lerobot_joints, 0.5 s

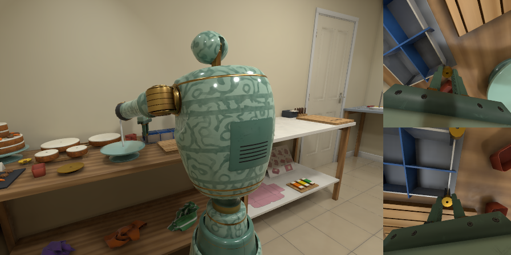R joints 80 1 -52 48 95 -127 62, 621 -68 921, 0 1 -100, 34 -94 -1, 22. L joints 85 25 -71 61 112 -118 -56, 619 217 923, -1 0 -100, -77 63 1, 22. Torso joints 295. Base. Camera -572 416 1222, 89 -40 -22, -42 -91 -3
{"right_j1.pos": 79.6, "right_j2.pos": 0.5, "right_j3.pos": -51.5, "right_j4.pos": 48.2, "right_j5.pos": 95.0, "right_j6.pos": -127.2, "right_j7.pos": 61.6, "right_grip.pos": 20, "left_j1.pos": 85.2, "left_j2.pos": 25.2, "left_j3.pos": -70.6, "left_j4.pos": 61.4, "left_j5.pos": 112.5, "left_j6.pos": -118.2, "left_j7.pos": -56.2, "left_grip.pos": 20, "t1.pos": 294.9, "forward.pos": 0.0, "left.pos": 0.0, "turn_left.pos": 0.0}

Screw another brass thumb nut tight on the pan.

{"right_j1.pos": 80.1, "right_j2.pos": 1.5, "right_j3.pos": -53.4, "right_j4.pos": 48.7, "right_j5.pos": 96.9, "right_j6.pos": -126.6, "right_j7.pos": 128.2, "right_grip.pos": 0, "left_j1.pos": 81.3, "left_j2.pos": 23.6, "left_j3.pos": -61.9, "left_j4.pos": 61.7, "left_j5.pos": 109.0, "left_j6.pos": -124.2, "left_j7.pos": -119.8, "left_grip.pos": 0, "t1.pos": 295.1, "forward.pos": 0.0, "left.pos": 0.1, "turn_left.pos": 0.0}
